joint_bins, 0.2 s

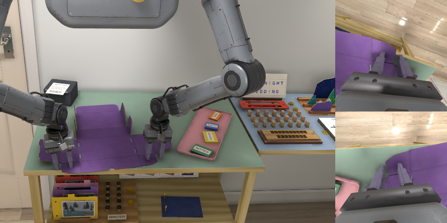R joints -41 19 -24 101 -4 -55 30, 90 -170 17, -1 9 -100, -5 100 9, 36. L joints -42 17 -27 101 2 -53 31, 76 151 15, 0 -9 -100, -4 99 -9, 36. Torso joints 728. Base. Camera -1019 105 870, 83 -23 -50, -22 -97 8

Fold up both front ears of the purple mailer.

129 128 128 127 128 128 128 98 129 128 128 127 128 128 128 98 128 128 128 128
